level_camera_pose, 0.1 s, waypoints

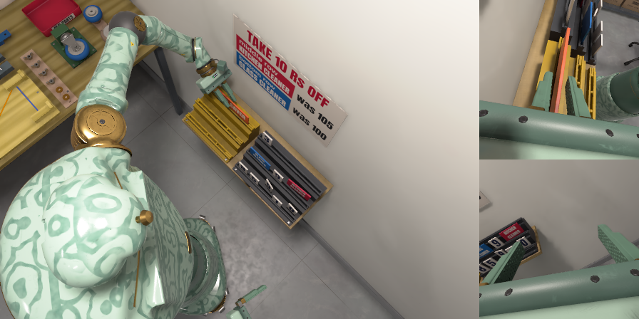R 95 1152 -70, 80 29 52, 49 18 -85, 110. L -30 1215 594, 54 63 -56, -72 -1 -70, 21. Base. Camera 1373, 0 95 30, 100 0 0
R524788233580529552549518415110 L492804399554563444428499430021 B500500500

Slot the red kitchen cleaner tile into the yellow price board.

L493799398554563444428499430021
